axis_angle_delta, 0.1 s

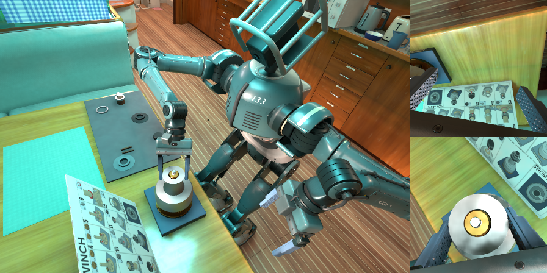R 428 56 180, 30 50 -82, 86 -50 1, 70. L 317 358 253, 29 -18 -94, 50 86 -1, 110. Base. Camera 630 449 772, -45 -57 -68, -83 55 9

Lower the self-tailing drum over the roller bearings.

right position: 0.0 -0.1 -0.4; rotation: 0.68 -0.73 -0.01 0.2; gripper: 6.0
left position: 0.0 0.0 0.0
base: 0.0 0.0 0.0
